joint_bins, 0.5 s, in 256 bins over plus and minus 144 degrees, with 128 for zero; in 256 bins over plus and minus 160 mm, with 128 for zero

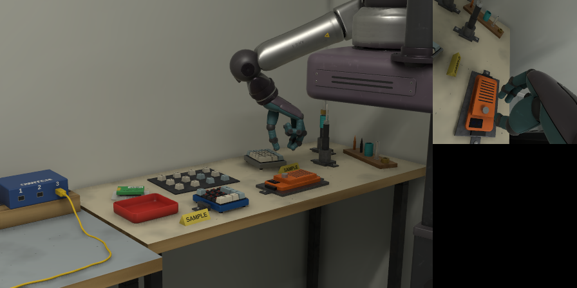R joints 61 96 65 100 69 -102 -16, 420 -196 937, 0 0 -100, -50 -86 0, 26, tips 15 26 124, 24 67 126, 6 67 125, -10 40 67, -21 39 60. Torso joints 902. Base. Camera -442 1091 1311, 63 -74 -24, -76 -65 0

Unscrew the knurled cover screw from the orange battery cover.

125 128 127 115 146 130 146 68 128 128 128 128 128 128 128 128 128 128 128 128 128 128 128 130 128 128 128
